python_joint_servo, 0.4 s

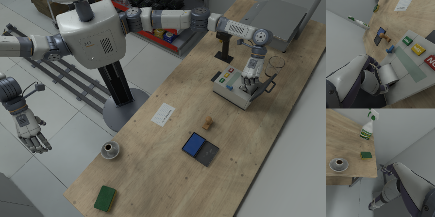R joints -15 129 24 108 105 -52 38, 534 -325 244, 0 0 -100, 100 0 0, 96, tips 15 -12 123, 21 106 124, 4 106 125, -13 107 122, -28 104 102. L joints 93 61 -81 37 119 -81 -96, 620 595 123, 30 15 -94, -43 90 0, 34, tips 16 -12 125, 16 -79 126, 6 -45 63, -10 -43 56, -22 -42 51. Torso joints 655. Base. Camera 1048 24 1008, -48 14 -87, 40 91 -8
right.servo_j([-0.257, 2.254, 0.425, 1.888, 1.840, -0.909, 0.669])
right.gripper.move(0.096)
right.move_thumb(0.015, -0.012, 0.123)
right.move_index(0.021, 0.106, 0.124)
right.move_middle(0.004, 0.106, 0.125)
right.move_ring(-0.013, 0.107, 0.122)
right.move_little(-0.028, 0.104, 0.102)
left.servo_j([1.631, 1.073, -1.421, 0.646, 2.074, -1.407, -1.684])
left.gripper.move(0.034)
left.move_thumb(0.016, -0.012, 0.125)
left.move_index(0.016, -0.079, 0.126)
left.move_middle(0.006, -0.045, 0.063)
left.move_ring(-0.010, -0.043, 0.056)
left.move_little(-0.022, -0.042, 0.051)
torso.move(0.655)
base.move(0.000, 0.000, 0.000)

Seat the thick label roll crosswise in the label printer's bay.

right.servo_j([-0.254, 2.255, 0.428, 1.885, 1.846, -0.916, 0.663])
left.servo_j([1.636, 1.082, -1.466, 0.658, 2.109, -1.385, -1.692])
left.gripper.move(0.019)
left.move_thumb(0.018, -0.043, 0.119)
left.move_index(0.018, -0.049, 0.118)
torso.move(0.652)
